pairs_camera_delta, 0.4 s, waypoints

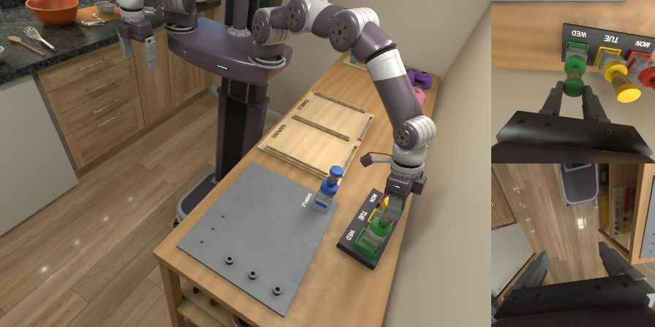R -336 -331 931, -10 71 70, 85 43 -31, 94. L 388 118 756, 11 83 55, 66 -48 59, 38. Base. Camera 1641, 10 -71 -69

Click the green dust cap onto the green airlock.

R: position x=-1 y=-2 z=+1 rotation rx=-0.1 ry=+0.0 rz=+0.0 | L: position x=-3 y=+12 z=+14 grip=-14 | base forward=+0 left=+0 turn_left=+0.0
